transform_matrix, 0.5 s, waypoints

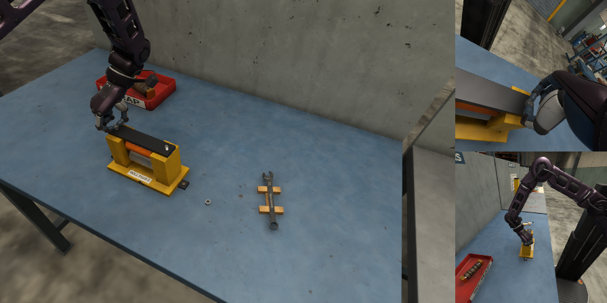R 159 -482 121, 0 0 -100, 22 98 0, 3, tips 15 27 90, 16 48 92, 5 37 54, -8 34 49, -18 34 44. Base. Camera -327 -205 573, 34 -60 -72, -84 -54 5
matrix: -0.975 0.222 -0.004 0.159 0.222 0.975 -0.001 -0.482 0.003 -0.002 -1.000 0.121; gripper: 0.003; thumb: 0.015 0.027 0.090; index: 0.016 0.048 0.092; middle: 0.005 0.037 0.054; ring: -0.008 0.034 0.049; little: -0.018 0.034 0.044
base: 0.000 0.000 0.000

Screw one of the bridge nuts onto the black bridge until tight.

matrix: -0.618 0.786 0.000 0.158 0.786 0.618 -0.001 -0.483 -0.001 0.000 -1.000 0.121; thumb: 0.015 0.026 0.090; index: 0.016 0.049 0.092
